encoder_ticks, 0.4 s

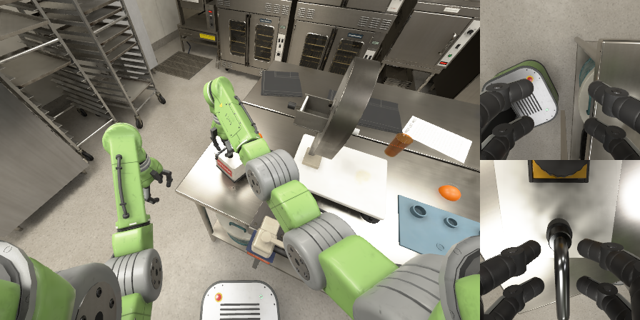R joints -25 44 36 22 132 131 -67, 612 53 177, -3 -2 -100, -71 -70 4, 30, tips 18 -23 147, 18 23 147, -18 22 147, -18 -23 146. L joints 14 -33 92 58 70 -160 -149, 431 283 171, 0 0 -100, 90 -43 0, 45, tips 18 31 147, 18 -30 146, -18 -31 147, -18 31 147. Torso joints 818. Base. Head 0 53. Camera 109 1 767, 60 -1 -80, -1 -100 0
1759,2550,2461,2294,3546,3542,1281,30,18,-23,147,18,23,147,-18,22,147,-18,-23,146,2203,1671,3093,2713,2849,228,354,45,18,31,147,18,-30,146,-18,-31,147,-18,31,147,818,0,0,2048,2042,2649

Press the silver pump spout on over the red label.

1762,2534,2555,2259,3492,3620,1224,31,18,-23,147,18,23,147,-18,23,146,-18,-23,147,2203,1670,3094,2714,2849,228,354,46,19,31,147,18,-31,146,-18,-31,147,-18,31,147,818,0,0,2048,2043,2648
